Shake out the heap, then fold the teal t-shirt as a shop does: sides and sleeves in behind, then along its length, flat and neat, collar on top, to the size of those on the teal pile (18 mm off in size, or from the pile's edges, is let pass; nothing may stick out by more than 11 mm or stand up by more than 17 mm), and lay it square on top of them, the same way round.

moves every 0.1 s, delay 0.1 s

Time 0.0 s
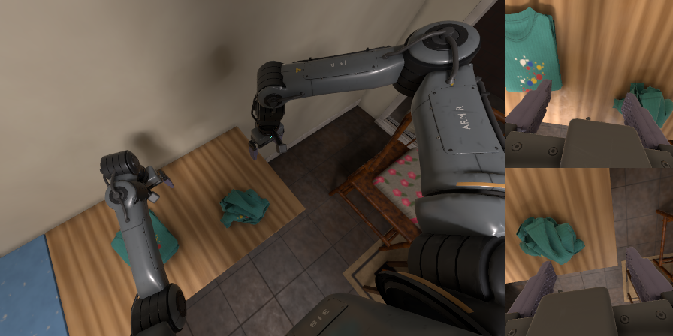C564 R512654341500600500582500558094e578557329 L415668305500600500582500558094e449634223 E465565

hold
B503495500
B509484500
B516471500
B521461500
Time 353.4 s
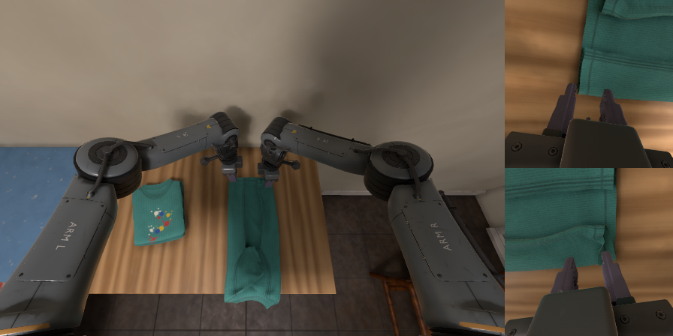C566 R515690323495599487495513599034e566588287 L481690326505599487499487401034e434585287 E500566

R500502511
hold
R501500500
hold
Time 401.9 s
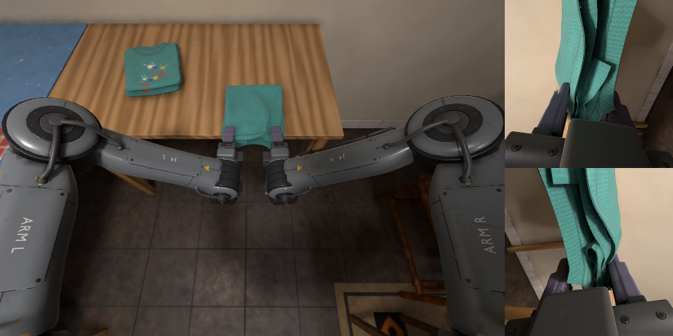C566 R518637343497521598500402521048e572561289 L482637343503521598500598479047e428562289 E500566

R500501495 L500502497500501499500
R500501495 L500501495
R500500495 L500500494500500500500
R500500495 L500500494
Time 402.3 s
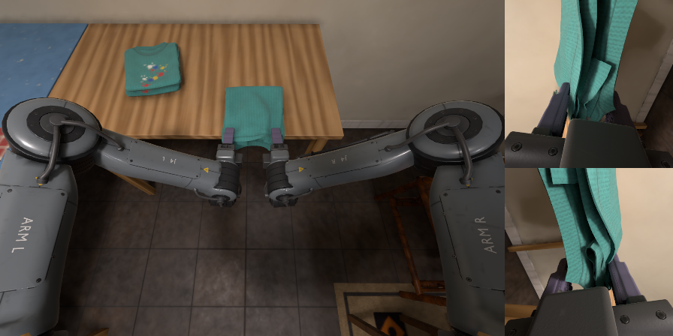C566 R518637341497521598500402521048e575564289 L482637341504520598501598480047e427563289 E500566

R500501494 L499501494
R500500494 L500500495
R500500495 L500500495
R500500496 L500501495
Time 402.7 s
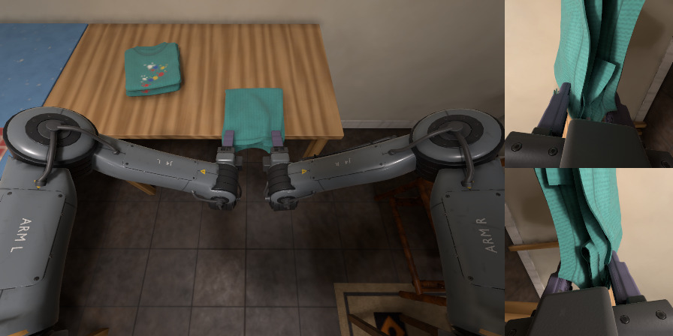C566 R518637338497521598500402521048e578567289 L482637338503520598500598479047e424567288 E500566

R500500497
L500500499
hold
hold
hold
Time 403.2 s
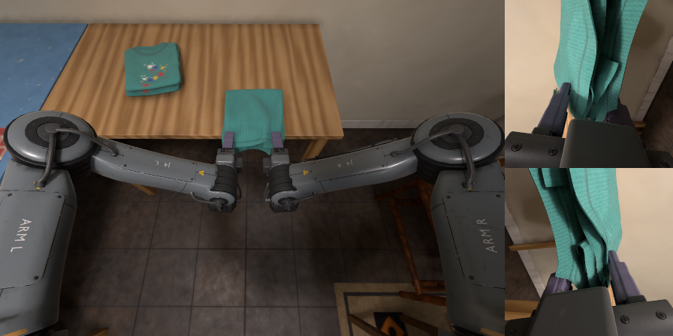C566 R518637338497521598500402521048e579568288 L482637338503520598500598480047e423568288 E500566

R500499499501500501490 L500498499500500500490
R500497499501500501490 L501496499500500500490
R500496499500500500490 L500496499500500501490
R500496499 L500496499
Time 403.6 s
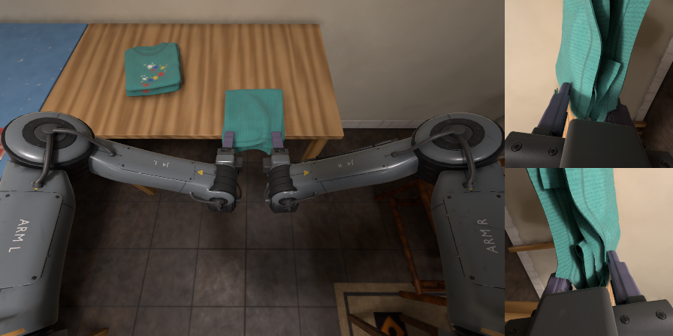C566 R518636337496520598500402520044e580568288 L482636337503520598500598480039e421568288 E500566

R500496499500500500490 L500496499499500500490
R500496499500500500490 L500496499499500500490
R500498500500500500490
R500499500500500500495 L500499500500500500497
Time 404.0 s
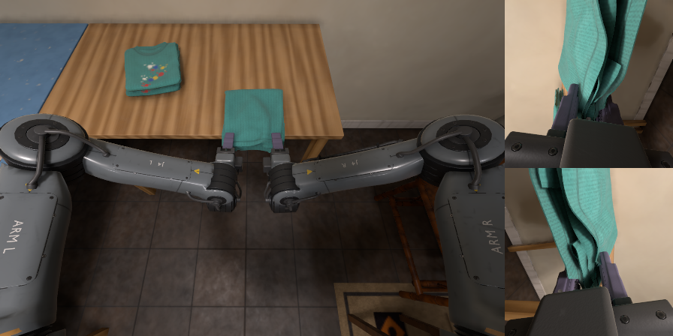C566 R518635337496521598500402521028e581569288 L482635337503521598500598479027e419569287 E500566

R500500500
hold
R500500500
hold
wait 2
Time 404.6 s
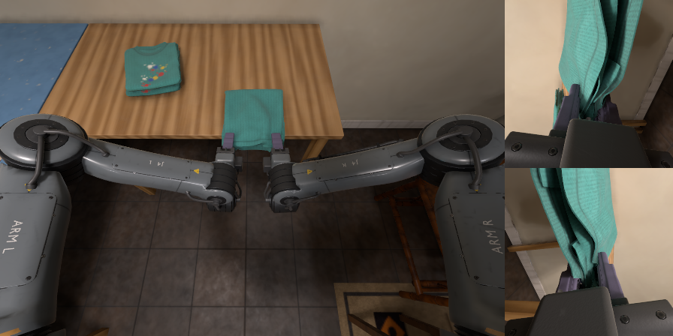C566 R518635337496520598500402521025e581569288 L482634337503521598500598479025e419569287 E500566

R500499500500500500490 L500498500501500500490
R500497500500500500490 L500497500501500500490
R500496500500500500490 L500497500500500500490
R501496501 L500497500500500499491
L500498500500500499492
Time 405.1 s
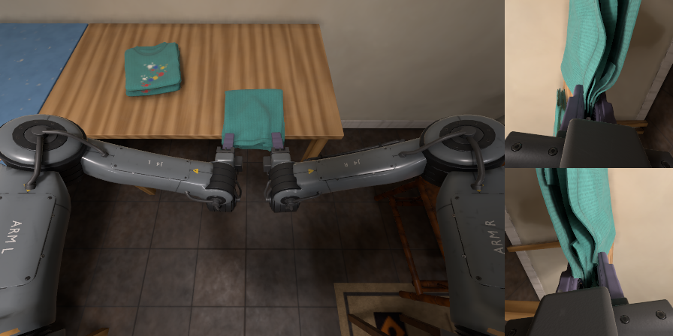C566 R518633337496521598500402521018e582568288 L482633337503521598500598479010e419569287 E500566

R500499500500500500493 L500499500500500500495
R500500499500500500493 L500500500500500500495
R500501500500500500495 L500500500500500500495
R500500500500500500495 L501500500
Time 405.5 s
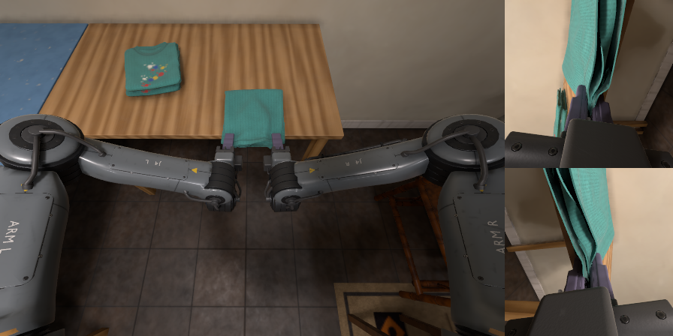C566 R519633337496520598500402520009e582568288 L482633337503520598501598480009e418568287 E500566

R500500500500500500495
hold
hold
hold
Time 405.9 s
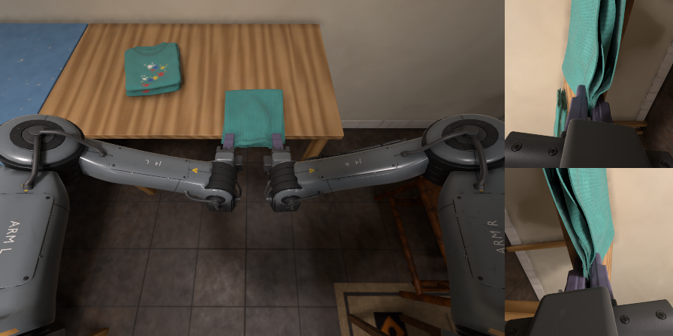C566 R519633337496520598500402520009e582568288 L482633337503520598500598480009e418569287 E500566

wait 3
R500492500496500500500 L500493501497500500500
R500485501493500500500e513498496 L500485502494500500500
R500483504493500500500e510493497 L500483504493500500500
R499484507493500500500e508487498 L499485506492500500500
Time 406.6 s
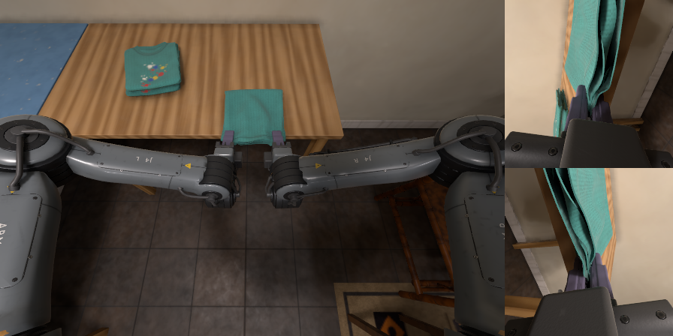C566 R519628338496528596500404528009e587567286 L482628338503528596500596472009e414567286 E500566

R500486508492500501500e507483497 L500485507492500500500e497480499
R501486507491500501500e506481497 L500485508492500500500e498476498
R500484509490500500500 L501484510491500500500
R500483510489499500500 L500484510489500500500
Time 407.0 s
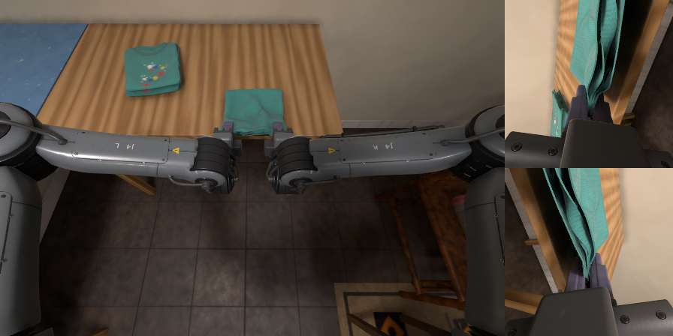C566 R519621342496541591500409541009e589559285 L482621342503540592500592460009e412558285 E500566

R500482510488499501500 L499483510488501500500
R500482510487499501500 L500483510487501499500
R500483510488500500500 L500482509487501499500
R500483509488500500500 L500482509488501500500
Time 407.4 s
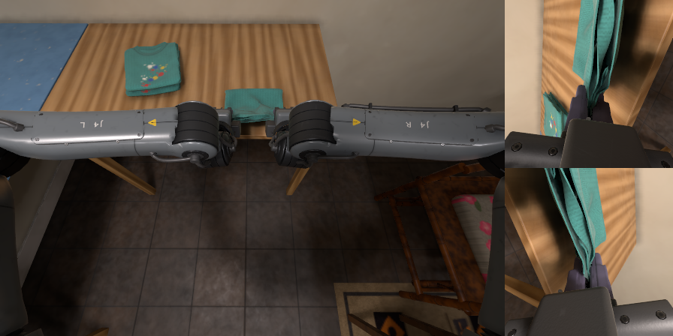C566 R519613346495557582500418557009e593551283 L482613346505557582500582443009e408551282 E500566

R500482509488499500500 L500482510489501500500e499484496
R500482510489499501500 L500482510489500499500
R500481510489500501500 L500481510489500499500
R500482510489500501500e494487499 L500481510489501500500
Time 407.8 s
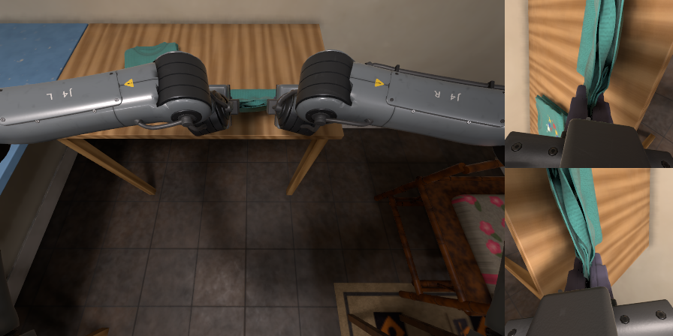C566 R519605350494570571500429570009e593546282 L482605350506570571500572430009e408545281 E500566

R500482510489499501500e492480497 L500481510490501500500
R501482509490499500500e490478497 L500483509490500499500e509485499
R500488505e493486498 L501490505e507488499
L500496502498500500500
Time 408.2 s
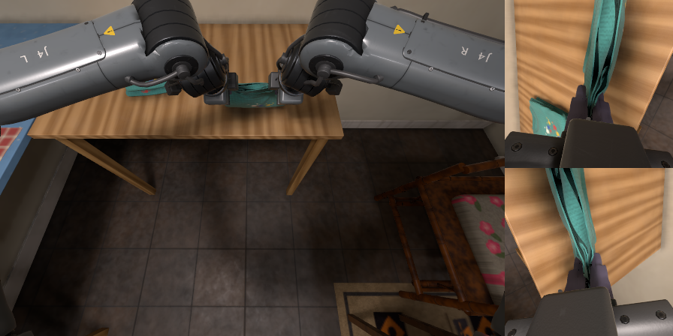C566 R518598354493579561500439579009e589539281 L482598354507578562500562421009e411540280 E500566

hold
hold
hold
R500500501499500500500
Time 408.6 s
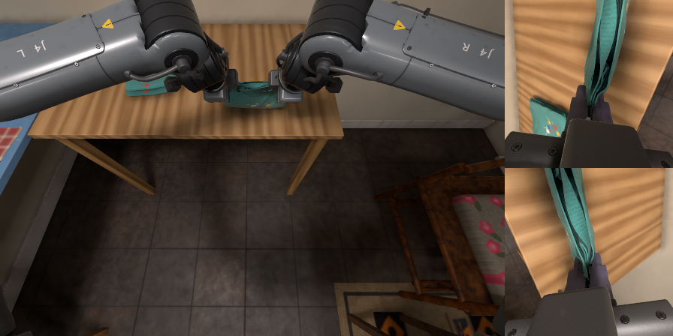C566 R518598354493579561500438579009e589539281 L482598354507579561500562421009e412540280 E500566

R500500500 L500501500
hold
L500501500
hold
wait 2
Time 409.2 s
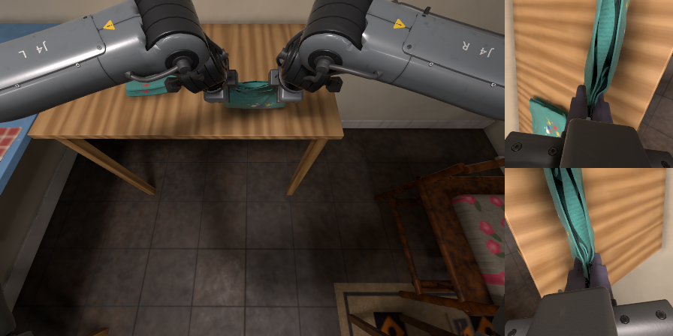C566 R518598354493579561500439579009e589539281 L482599354507579561500562421009e412540281 E500566

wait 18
L500499500
R500496500e501496500 L500495500e500495500
R500488500e501489500 L500489500e500488500
R500481500e501481500 L500482500e500481500
R501477500e500477499 L500477500e500478500
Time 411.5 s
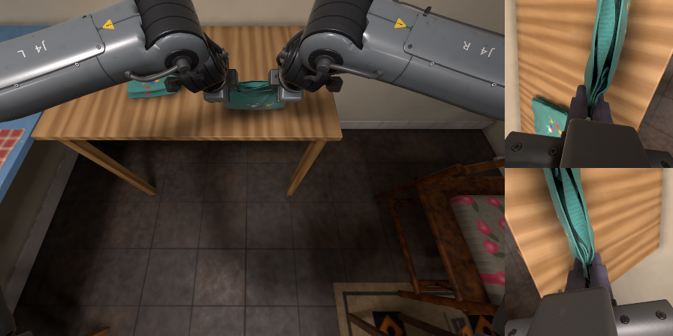C566 R518598354493579561500439579009e589539281 L482598354507579561500562421009e412540281 E500566

R500473500e500476499 L500472500e500476499
R500476500e500478499 L500476500e500477499
R500480500e500480500 L500480500e500480500
R500481500e500480500 L500481500e500481500
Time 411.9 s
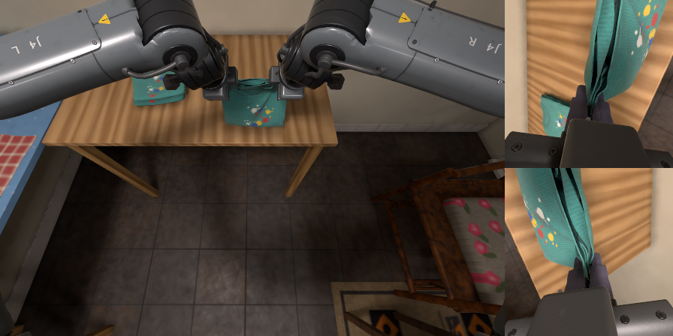C566 R519597354493579561500439579009e589538280 L482597354507579561500561421009e412539280 E500566

R500480500e500480500 L500479500e500480500
R500480500e500480500 L500480500e500480500
R500480500e501480500 L500481500e500480500
R500482500e501480500 L500482500e500480500
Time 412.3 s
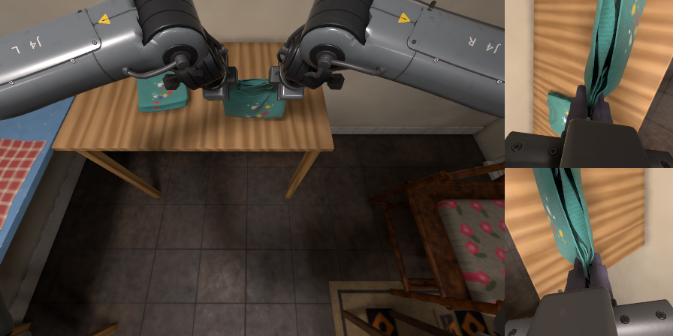C566 R519596354493579561500439579009e589538280 L482597354507579561500562421009e412539280 E500566

R500487500e501482501 L500486500e499482501
R500493500 L500493500
hold
R500500499
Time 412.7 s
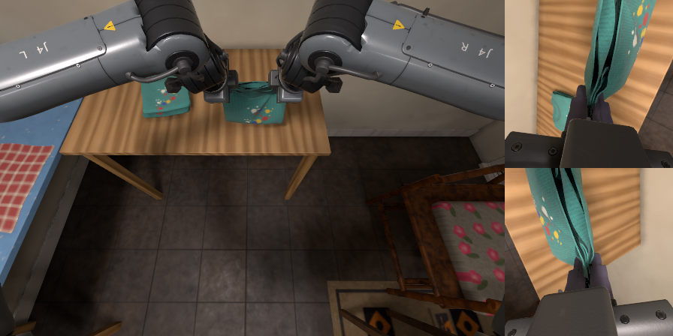C566 R519599354493579561500439579009e589539281 L482599354507579561500561421009e412540281 E500566

hold
hold
hold
hold
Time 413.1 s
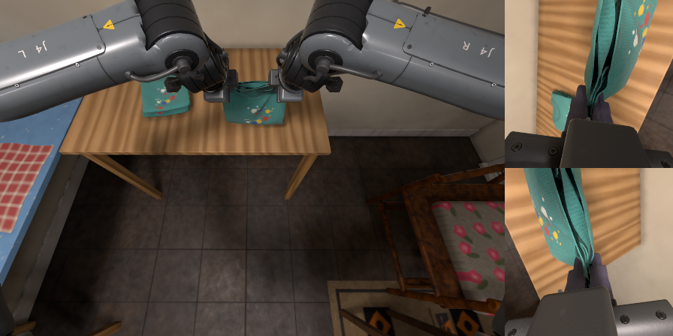C566 R519598354493579561500439579009e589539281 L482598354507579561500561421009e412540281 E500566

hold
hold
hold
hold
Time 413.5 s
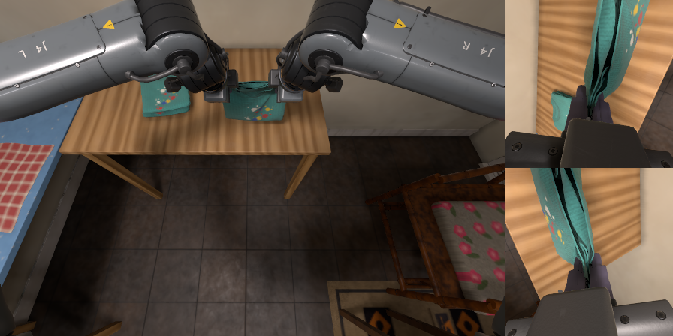C566 R519598354493579561500439579009e589539281 L482598354507579561500562421009e412540281 E500566

hold
hold
hold
hold
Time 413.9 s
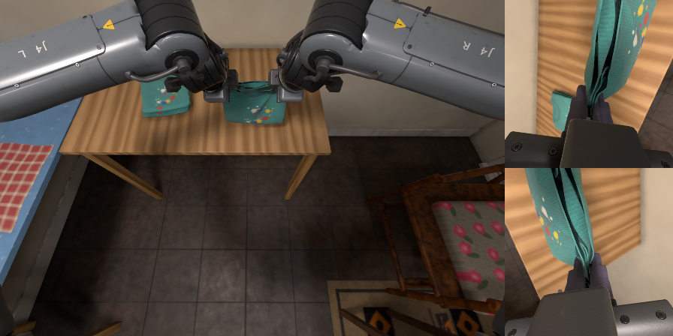C566 R519598354493579561500439579009e589539281 L482598354507579561500562421009e412540281 E500566

hold
hold
hold
hold
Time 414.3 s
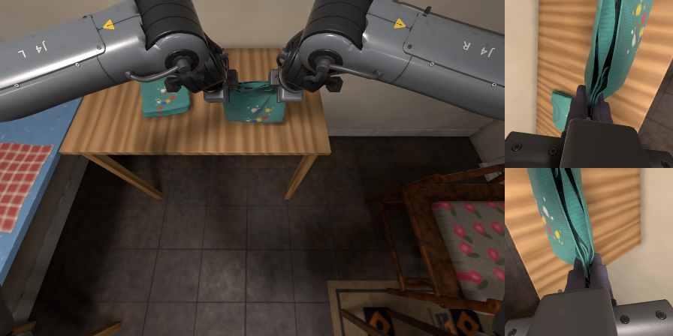C566 R519598354493579561500439579009e589539281 L482598354507579561500562421009e412540281 E500566

hold
hold
hold
hold
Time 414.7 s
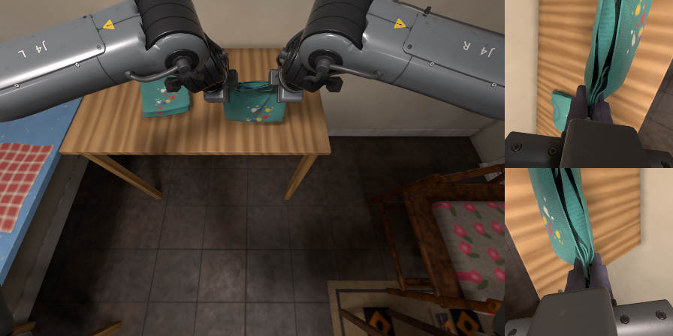C566 R519598354493579561500439579009e589539281 L482598354507579561500562421009e412540281 E500566

hold
hold
hold
hold
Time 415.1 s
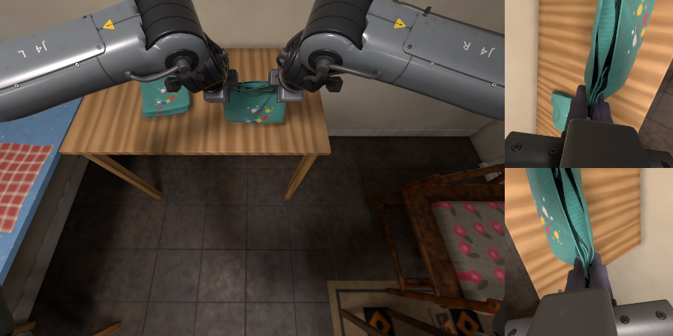C566 R519598354493579561500439579009e589539281 L482598354507579561500562421009e412540281 E500566

hold
hold
R500501500e501498501 Le499497501
Re501496501 L500501500
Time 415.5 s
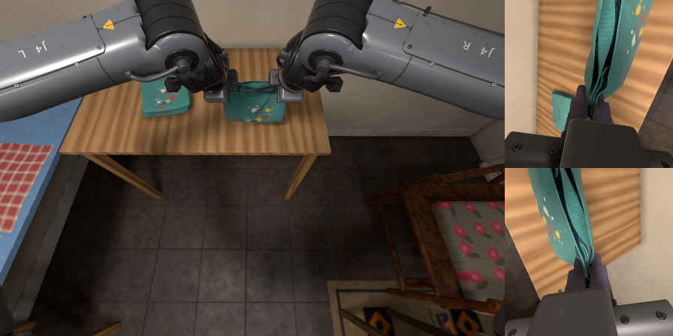C566 R519599354493579561500439579009e589539281 L482599354507579561500561421009e412540281 E500566

Re501495501 Le499495501
Re501495502 Le499494501
Re501494502 Le499493502
Re501493502 Le499493502
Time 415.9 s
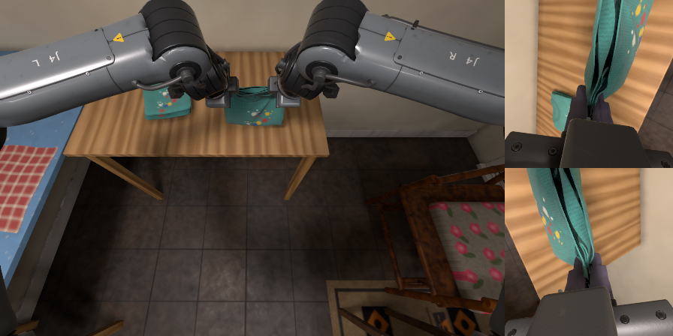C566 R518604354493579561500439579009e589542282 L482604354507579561500562421009e411543281 E500566

Re501492502 Le499493502
Re501492502 Le499492502
Re501491502 Le499491502
Re501490502 Le499490502
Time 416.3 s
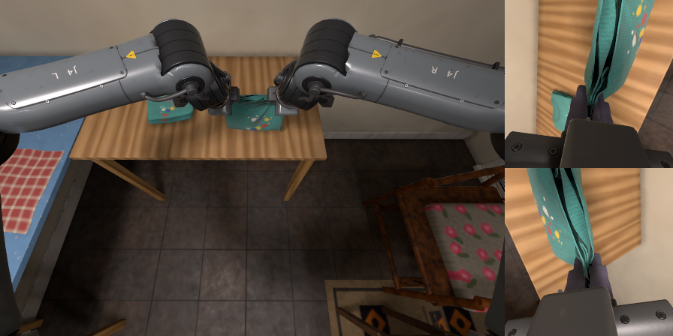C566 R519612354493579561500439579009e590545283 L482612354507579561500561421009e411546282 E500566

Re501491502 L500500500e499490502
Re501491502 Le499491502
Re501490502 Le500491502
Re500490502 Le500491502
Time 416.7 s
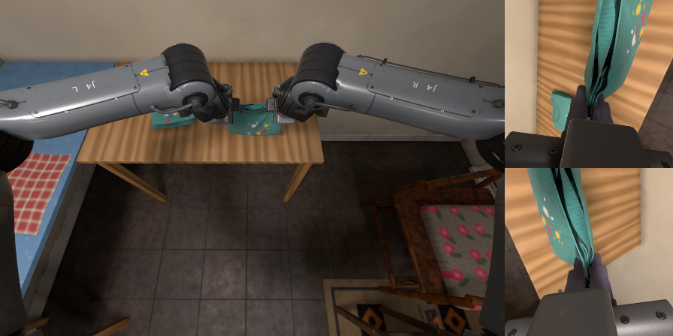C566 R519621354493579561500439579009e590550284 L482621354507579561500561421009e411551283 E500566

Re500491502 Le500491502
Re500491502 Le500490502
Re500490502 Le500490502
Re500489502 Le501489502
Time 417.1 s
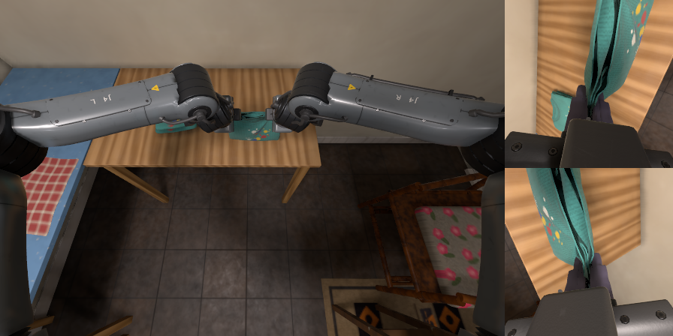C566 R519630354493579561500439579009e589555285 L482630354507579561500562421009e411556284 E500566

Re499489501 Le501489502
Re499489501 Le501490501
Re499490501 Le501491501
Re500492501 L500499500e501492500
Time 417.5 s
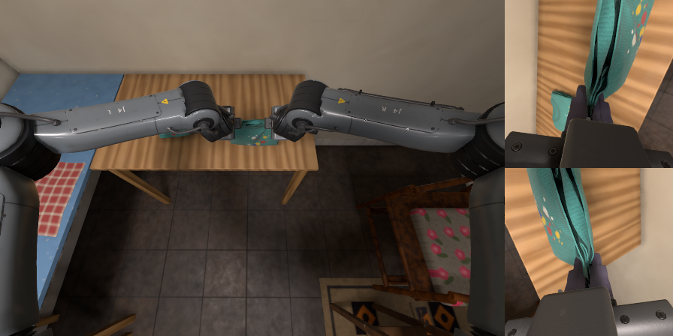C566 R519640354493579561500439579009e589560285 L482640354507579561500561421009e412561285 E500566

R500499500 Le501493501
Re499494500 Le501493500
Re499494500 Le501495500
Re500495500 Le501496500
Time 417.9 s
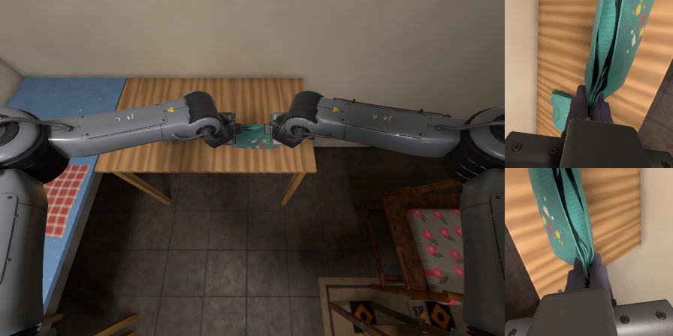C566 R519645354493579561500439579009e588563286 L482645354507579561500562421009e412564285 E500566

hold
L500499500
R500500499
hold
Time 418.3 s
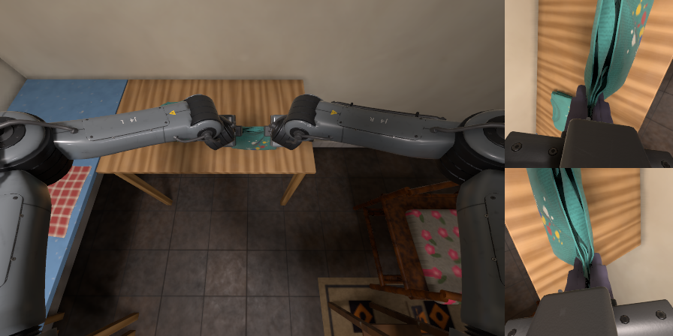C566 R519647354493579561500439579009e588564286 L482647354507579561500561421009e412565285 E500566

hold
hold
hold
R500500496496500500500 L500500495496500500500
R500500491491500500500 L500500491491500500500
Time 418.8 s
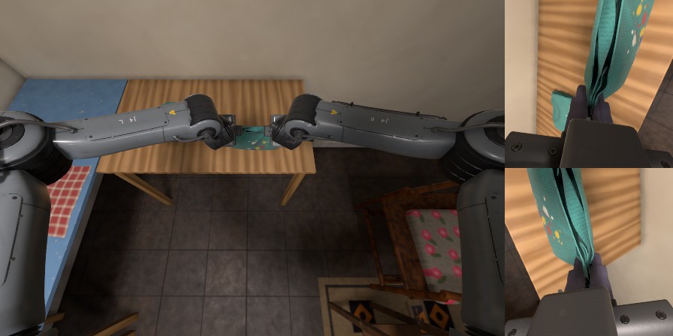C566 R519647353493580559500441581009e588564286 L482647353507580560500560420009e412565285 E500566

R500500490489500500500 L500500490489500500500
R500500490490500500500 L500500490490500500500
R500500489490500500500 L500501489490500501500
R500500489489500500500e494495502 L500500489489500500500
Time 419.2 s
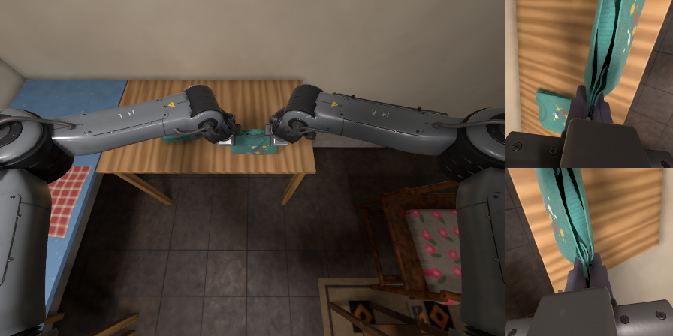C566 R519647349493588546500454589009e587563286 L482647349507588546500547411009e414564286 E500566

R500500490489500500500e495495501 L500500490489500500500
R500500490490500500500e496498501 L500500490490500500500
R500501489490500500500e495497501 L500501489490500500500
R500500489490501500500 L500500489490500500500
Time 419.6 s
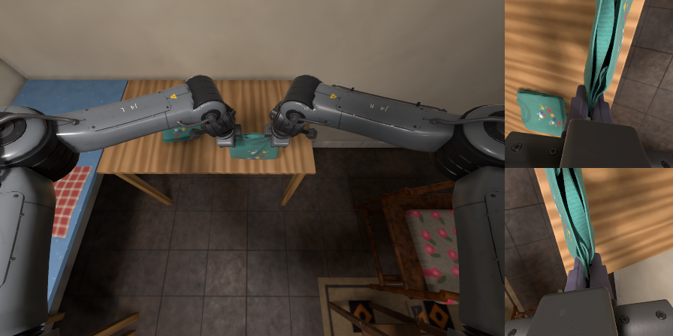C566 R519648344493595532500468595009e585561287 L482648344507594532500532405009e416563286 E500566

R500499490490500500500 L500499489490500500500
R500499490489500500500 L500499489489500500500
R500500489489500500500 L500500489489500501500e508495502
R499500489490500500500e494495502 L500500489490500501500e509491501
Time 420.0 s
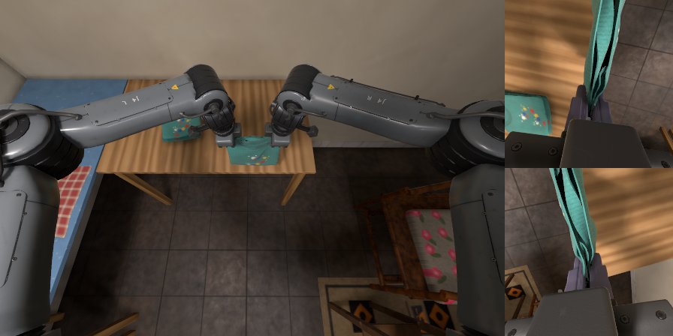C566 R519647339493598516500483599009e582561288 L482648339507598517500517401009e419562287 E500566

R500500489490500500500e493490501 L500500489490500500500e509487501
R500500489489500500500e490488501 L500500490489500500500e510488501
R500499490490500500500e489489501 L500499490489500500500e510489501
R500499490490500500500e490494501 L500498489490500500500e509493501
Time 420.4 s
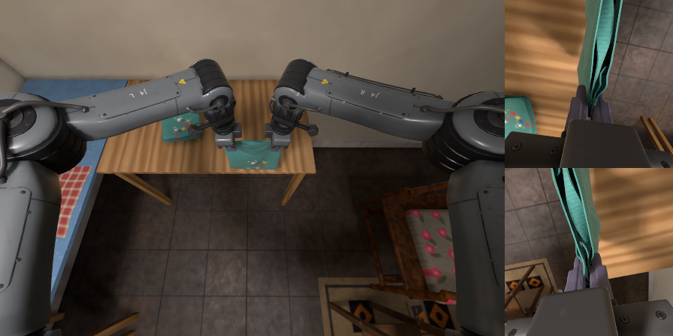C566 R519647334493600502500498600009e578556288 L482647334507600501500501400009e424557288 E500566

R500498489489500500500e489494501 L500499489490500500500e509494501
R500499489489500500500e488493501 L500499489490500500500e513493501
R500499490490500500500e489495501 L500498490490500500500e514492501
R500499490491500500500e489497501 L500499490490500500500e515494501
